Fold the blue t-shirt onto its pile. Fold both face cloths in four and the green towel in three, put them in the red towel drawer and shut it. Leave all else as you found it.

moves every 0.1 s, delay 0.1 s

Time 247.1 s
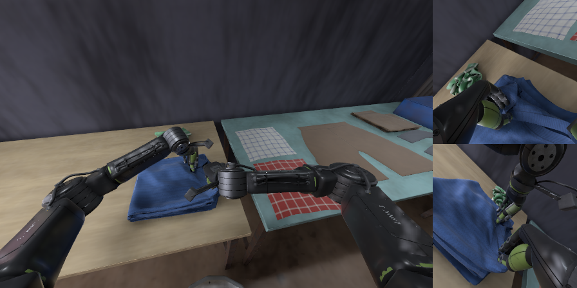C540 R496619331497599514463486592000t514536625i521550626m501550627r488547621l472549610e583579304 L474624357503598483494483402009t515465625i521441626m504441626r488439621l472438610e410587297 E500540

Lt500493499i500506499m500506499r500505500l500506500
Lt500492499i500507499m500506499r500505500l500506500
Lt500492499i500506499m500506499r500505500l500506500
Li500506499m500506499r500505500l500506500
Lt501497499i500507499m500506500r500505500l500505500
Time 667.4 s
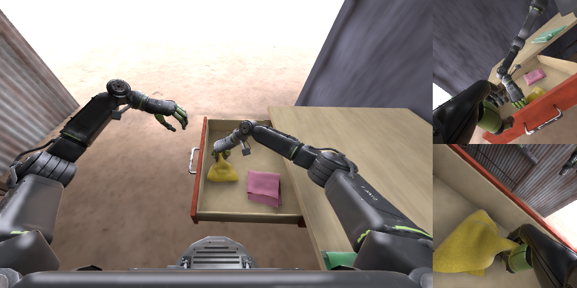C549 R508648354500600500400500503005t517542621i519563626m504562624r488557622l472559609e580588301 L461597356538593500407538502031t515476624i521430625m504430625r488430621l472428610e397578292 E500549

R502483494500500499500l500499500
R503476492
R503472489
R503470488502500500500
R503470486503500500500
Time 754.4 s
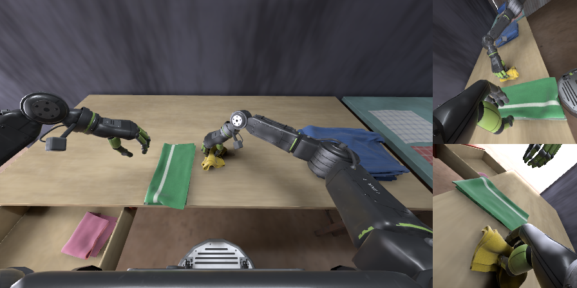C549 R498633350499600500400499500014t517536622i521566626m504565625r487561622l472561609e579582305 L433595323500600500409500458027t515475624i521432626m504432625r487431622l472429610e371566256 E500549

R505487498500501499500i500479493m500488496r501494498
R504480498
R504476499500500499500t502526489
R506476501500502499500l500499500
R509477502500505500500t502527488
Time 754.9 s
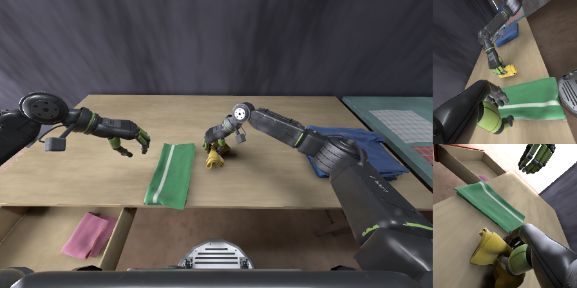C549 R500624350501600500400501502014t517536622i522565626m503564626r488559622l472560609e581577306 L433595323500600500409500458027t515475624i521432626m504432625r487431622l472429610e370566256 E500549

R512478503499506500500i498479493m501488496
R513479503499506500500t502528488
R512481503500505501500
R510484502500505500500m501488495l500499500
R508488501500504500500t502529487i500478492e506491500
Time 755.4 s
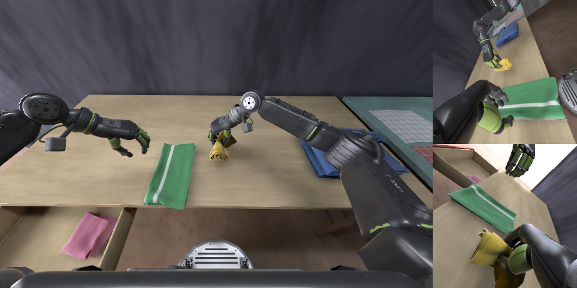C549 R506613352501600499401501512014t516535623i520565626m504563626r488559622l472559609e586572305 L433595323500600500409500458027t515475624i521432626m504432625r487431622l472429610e370566256 E500549

R506491501500503500500l500499500
hold
hold
R501499499
hold
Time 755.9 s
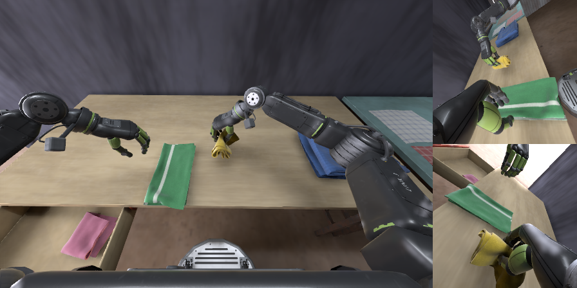C549 R507611352501600499401502514014t516535623i521565626m504563626r488559622l472558609e588570305 L433595323500600500409500458027t515475624i521432626m504432625r487431622l472429610e370566255 E500549

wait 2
R503499499501503501500
R506498499501505501500
R509497499500508500500
R510497500500511500500
R513497500501514501500m500487495
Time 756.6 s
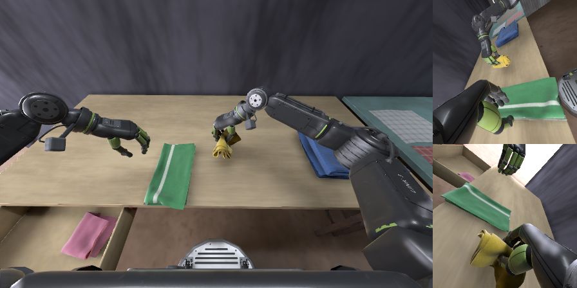C549 R509611352501600499403501524014t516535623i521565626m504563626r488559622l472558609e592570303 L433595323500600500409500458027t515475624i521432626m504432625r487431622l472429610e370566255 E500549

R515497500501516501500l500499500
R515496500500517500500
R515496499500517500500t504530487
R515496500501517500500
R515496500501517500500
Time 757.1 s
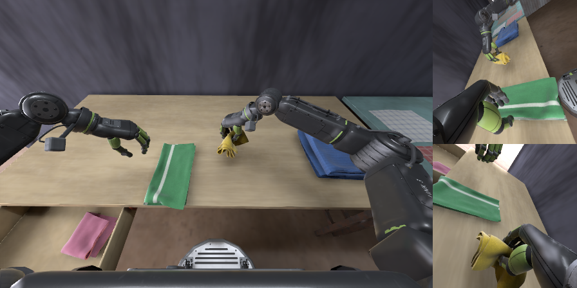C549 R518609353501600500416501555014t514534623i521564626m504563626r488559622l472557609e600568299 L433595323500600500409500458027t515475624i521432626m504432625r487431622l472429610e370566255 E500549

R516496500500517500500t505531486
R516496500500517500500e511494493
R515496500501517500500
R515496500501517500500
R515497499500517501500
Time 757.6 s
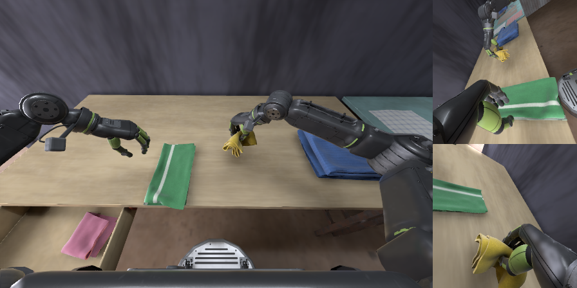C549 R526608354501600500438500578014t512534623i521563626m504563626r488560622l472557609e605566295 L433595323500600500409500458027t515475624i521432626m504432625r487431622l472429610e370566256 E500549

R515496500500517500500
R515496500500517500500
R516496500501517500500
R516497500501517500500
R515497500500517500500i499480492m501487495
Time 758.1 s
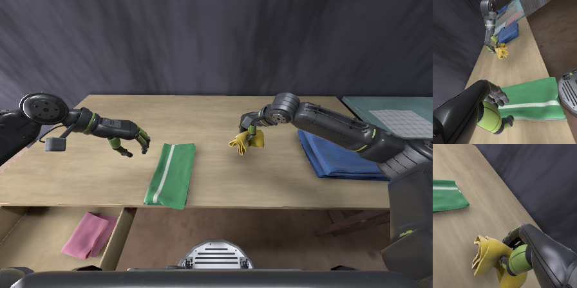C549 R534606354500600501466499594014t511534623i521563626m504563626r488560622l472557609e608566292 L433595323500600500409500458027t515475624i521432626m504432625r487431622l472429610e370566256 E500549

R515496499500517500500
R515496500500516500500
R513497500500515500500
R511497500501513500500l500499500
R508497499501509499500t508532486e500496501
